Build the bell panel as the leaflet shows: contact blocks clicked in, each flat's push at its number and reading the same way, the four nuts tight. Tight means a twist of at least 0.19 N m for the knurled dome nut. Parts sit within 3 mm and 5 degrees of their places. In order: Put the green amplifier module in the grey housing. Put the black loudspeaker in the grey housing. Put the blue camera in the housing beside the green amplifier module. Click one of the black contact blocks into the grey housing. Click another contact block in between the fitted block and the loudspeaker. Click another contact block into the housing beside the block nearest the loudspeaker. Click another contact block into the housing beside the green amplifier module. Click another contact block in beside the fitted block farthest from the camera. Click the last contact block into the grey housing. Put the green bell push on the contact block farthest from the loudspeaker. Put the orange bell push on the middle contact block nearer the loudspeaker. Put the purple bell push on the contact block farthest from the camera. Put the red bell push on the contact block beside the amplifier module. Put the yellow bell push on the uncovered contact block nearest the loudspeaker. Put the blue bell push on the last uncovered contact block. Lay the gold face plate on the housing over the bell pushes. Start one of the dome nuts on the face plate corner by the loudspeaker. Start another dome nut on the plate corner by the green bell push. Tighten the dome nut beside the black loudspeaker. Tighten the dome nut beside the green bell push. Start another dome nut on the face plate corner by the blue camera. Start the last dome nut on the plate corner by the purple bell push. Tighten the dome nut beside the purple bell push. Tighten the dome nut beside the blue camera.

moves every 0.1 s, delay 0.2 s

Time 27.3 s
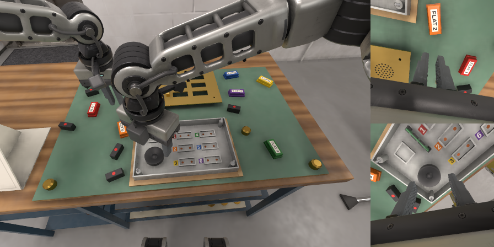C553 R480593301500600500589500455056e547517310 L447594338500600500400500493014e397515289 E500553

R501500500 B500500445
B500500457
B500500475
R499500500 L499500499
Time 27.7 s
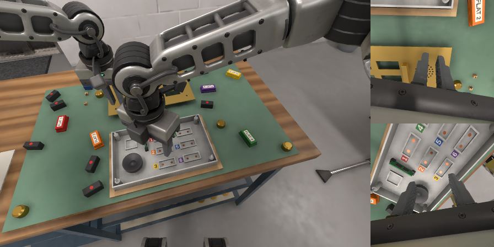C553 R480593301499600500589500455056e547517309 L447594338500600500400500493014e397515289 E500553

L498500499
hold
hold
R500500500
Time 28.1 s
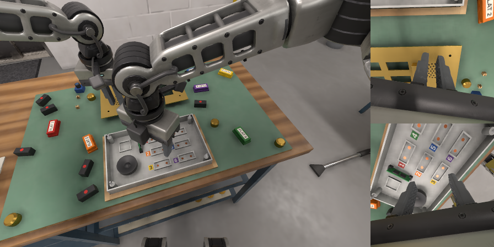C553 R480593301499600500589500455056e549517309 L447594338500600500400500493014e398515291 E500553

hold
hold
R503500505500503500497 L496500502500496500503
R508500511500508499492 L492500506500491500509
R514500522500515499500 L484500511500483500500
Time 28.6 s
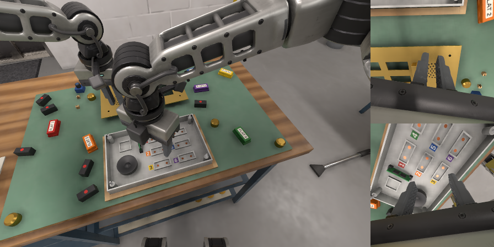C553 R480593301500600500589500454056e549517309 L447594338500600500400500492014e398515291 E500553

R520500532500521500495 L476500516500475500516
R526500541500528500500 L468500521500467500500
R529500547500532500494 L464501524500462500522
R531500550500534500500 L462500526500459500500
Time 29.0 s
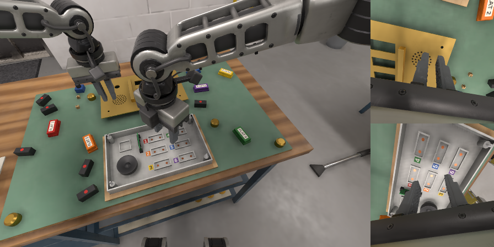C553 R487593312500600500575500434043e554517309 L439594343500600500407500463026e396515290 E500553

R532501551500534500495 L462500527500459500506e503503503
R532501550501534500500 L462500527500459500500e506503505
R530502547501532500500 L462500526501459500500e507506507
R524508539500526500500 L462501525501460501500e510508509
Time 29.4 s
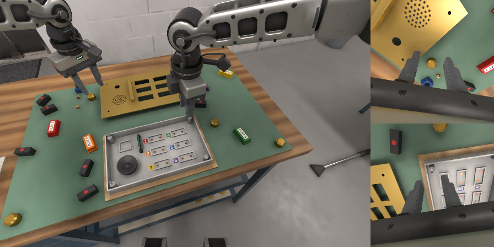C553 R499594334500600499533499406032e563519309 L422594354500600499444500417042e396517290 E500553

R518514529500519500500 L465502524500463501500
R511514518501512499500 L471508520500469500500
R506511509501506499500 L478513515501477500500
L486513509501486500500
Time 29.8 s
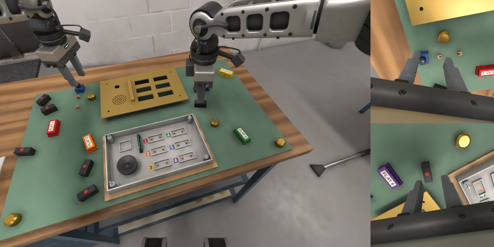C553 R509598349500600499498499400032e565522309 L407594364500600499498499400042e401521294 E500553

L493510505501493501500
R499500500 L498506502
L499502501
L500500500500500500500
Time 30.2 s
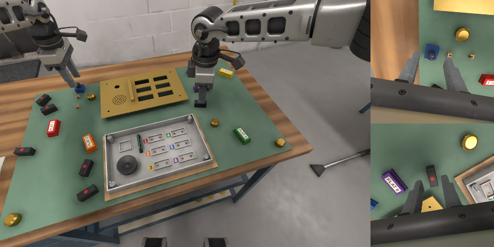C553 R510600350500600500495500400032e565524309 L401599367500600500517500401042e405527297 E500553

L500500500
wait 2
R500504500 L500504500
R499509500 L499510500
R499513500 L499514501
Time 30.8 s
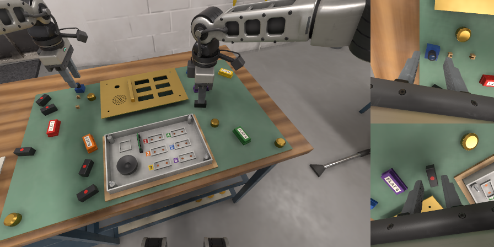C553 R509600350500600500495500400032e565524309 L401600367500600500517500401042e405527297 E500553

R500515500 L500516501
R501513500 L501513500
R500510500 L500510500
R500505500 L500505500
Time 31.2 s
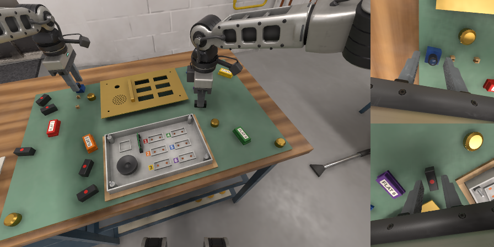C553 R509604350500600500495500400032e564527309 L401605368500600500517500401042e407531298 E500553

R500502500
hold
R500500500500500500468 L500500500500500500460
L500500500500500500460
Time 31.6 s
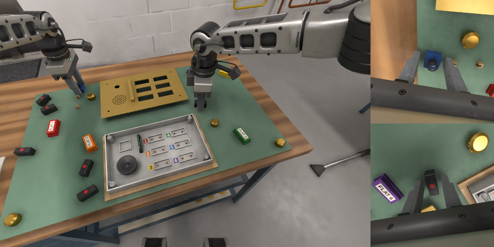C553 R509607350500600500495500400032e563528309 L401608367500600500517500401042e408532298 E500553

L500500500500500500460
hold
hold
hold
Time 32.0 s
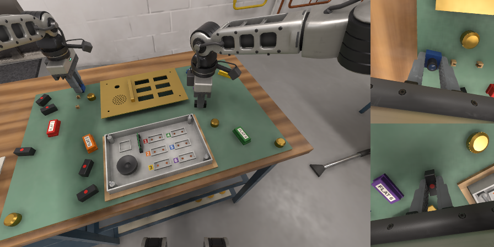C553 R509607350500600500495500400015e563528309 L401608367500600500517500401025e408532298 E500553

L500493500
L500485499
L503473497
L507466492
L516472482500499500500
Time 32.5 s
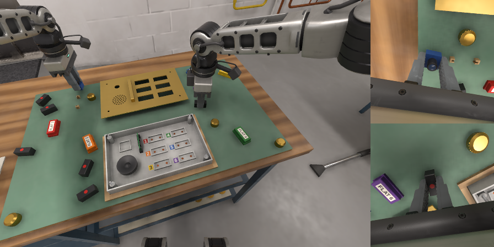C553 R509607350500600500496500400015e563528309 L401603367500600500517500401025e406530298 E500553

L525484471499498500500
L534493462499497499500
L540498455499496499500
L544500451499496500500
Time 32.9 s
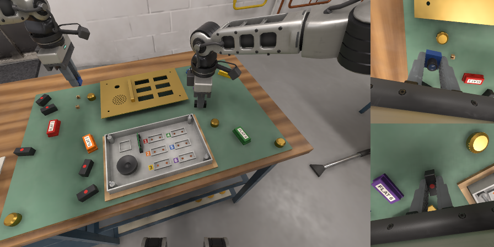C553 R509607350500600500496500400015e563528309 L410593358499600500519500402025e398520291 E500553

L545500451500496500500
L545500450500496499500
L546501450499496499500
L546501450499497500500
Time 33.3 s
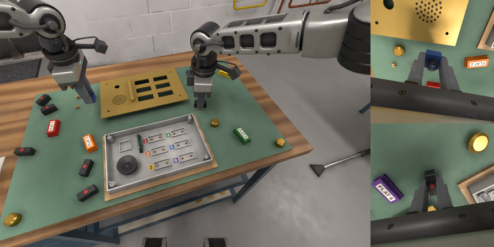C553 R509607350500600500495500400015e563528309 L428593338499600501525501403025e390514283 E500553

L545501452499497500500
L538503458499497499500
L530508466499497499500
L520517478
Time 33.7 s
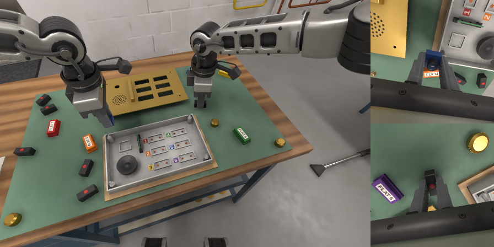C553 R509607350500600500495500400015e563528309 L448593318499600500529501404025e390511283 E500553

L511523489500499500500
L504522495
L501515499
L500508500
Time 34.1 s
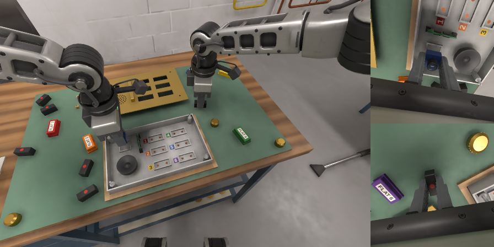C553 R509607350500600500496500400015e563528309 L455601310500600500532500405025e394513287 E500553

hold
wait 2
L499501501
L499503501
L500504500
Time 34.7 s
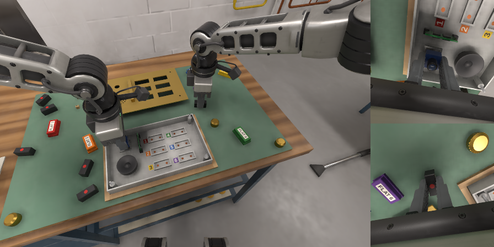C553 R509607350500600500495500400015e563528309 L455604310500600500532500405025e395515289 E500553

L500504500
L500504500e498508500
L500504500e496511499
L500504500
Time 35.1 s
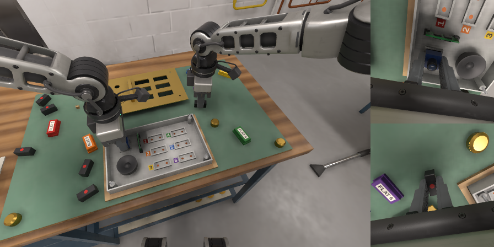C553 R509607350500600500495500400015e563528309 L455605310500600500532500405025e395516289 E500553

L500503500
hold
L500501500
hold
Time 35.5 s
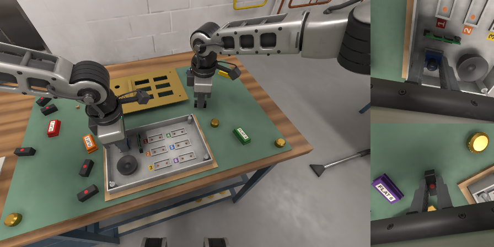C553 R509607350500600500495500400015e563528309 L455607310500600500532500405025e394519289 E500553

hold
L500501500500500500510
L500501500500500500508
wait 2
L500497500
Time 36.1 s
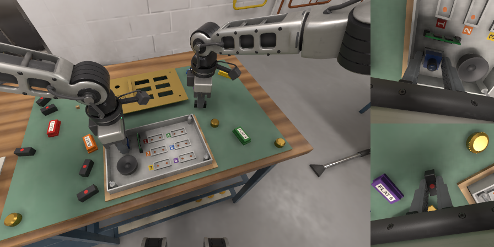C553 R509607350500600500495500400015e563528309 L455607310500600500532500405034e394519289 E500553

L500491500
R500496500 L500482500500499500500
R500489500 L500474500
R500479498 L497473497500495500500
